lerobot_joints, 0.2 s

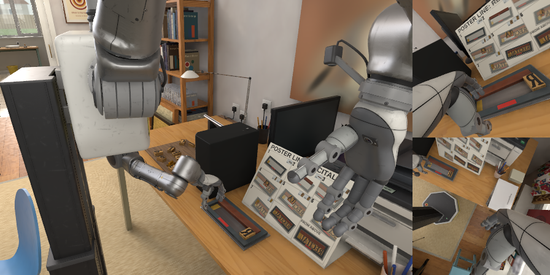R joints -4 145 -36 111 -39 63 163, 278 -504 527, -79 1 -61, 61 0 -79, 104, tips 9 -10 133, 25 112 135, 7 113 135, -11 113 131. L joints -3 12 -64 106 -38 -92 86, 370 52 97, 5 2 -100, -91 -42 -6, 59, tips 12 -13 134, 26 -88 135, 7 -88 135, -11 -44 71. Torso joints 897. Base. Camera 30 -735 750, 34 85 -40, 93 -37 0
{"right_j1.pos": -4.1, "right_j2.pos": 145.4, "right_j3.pos": -36.1, "right_j4.pos": 111.4, "right_j5.pos": -39.4, "right_j6.pos": 63.0, "right_j7.pos": 163.4, "right_grip.pos": 100, "right_thumb_x.pos": 8.8, "right_thumb_y.pos": -10.0, "right_thumb_z.pos": 133.1, "right_index_x.pos": 24.9, "right_index_y.pos": 112.3, "right_index_z.pos": 134.9, "right_middle_x.pos": 6.5, "right_middle_y.pos": 112.7, "right_middle_z.pos": 135.3, "right_ring_x.pos": -11.4, "right_ring_y.pos": 113.2, "right_ring_z.pos": 131.3, "left_j1.pos": -3.3, "left_j2.pos": 11.8, "left_j3.pos": -63.8, "left_j4.pos": 106.5, "left_j5.pos": -38.0, "left_j6.pos": -92.2, "left_j7.pos": 86.3, "left_grip.pos": 57, "left_thumb_x.pos": 12.4, "left_thumb_y.pos": -12.7, "left_thumb_z.pos": 133.7, "left_index_x.pos": 25.6, "left_index_y.pos": -87.8, "left_index_z.pos": 135.2, "left_middle_x.pos": 7.0, "left_middle_y.pos": -88.0, "left_middle_z.pos": 135.0, "left_ring_x.pos": -10.8, "left_ring_y.pos": -43.8, "left_ring_z.pos": 71.3, "t1.pos": 896.6, "forward.pos": 0.0, "left.pos": 0.0, "turn_left.pos": 0.0}

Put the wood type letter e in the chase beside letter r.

{"right_j1.pos": -4.0, "right_j2.pos": 145.4, "right_j3.pos": -36.1, "right_j4.pos": 111.4, "right_j5.pos": -39.5, "right_j6.pos": 63.0, "right_j7.pos": 163.4, "right_grip.pos": 100, "right_thumb_x.pos": 8.8, "right_thumb_y.pos": -9.9, "right_thumb_z.pos": 133.1, "right_index_x.pos": 24.9, "right_index_y.pos": 112.2, "right_index_z.pos": 134.9, "right_middle_x.pos": 6.5, "right_middle_y.pos": 112.7, "right_middle_z.pos": 135.4, "right_ring_x.pos": -11.4, "right_ring_y.pos": 113.0, "right_ring_z.pos": 131.4, "left_j1.pos": -8.2, "left_j2.pos": 16.4, "left_j3.pos": -61.9, "left_j4.pos": 111.4, "left_j5.pos": -39.7, "left_j6.pos": -93.0, "left_j7.pos": 89.1, "left_grip.pos": 57, "left_thumb_x.pos": 12.1, "left_thumb_y.pos": -12.0, "left_thumb_z.pos": 133.9, "left_index_x.pos": 25.6, "left_index_y.pos": -88.0, "left_index_z.pos": 135.3, "left_middle_x.pos": 7.0, "left_middle_y.pos": -88.1, "left_middle_z.pos": 135.0, "left_ring_x.pos": -10.8, "left_ring_y.pos": -43.8, "left_ring_z.pos": 71.4, "t1.pos": 896.4, "forward.pos": 0.1, "left.pos": 0.0, "turn_left.pos": 0.0}
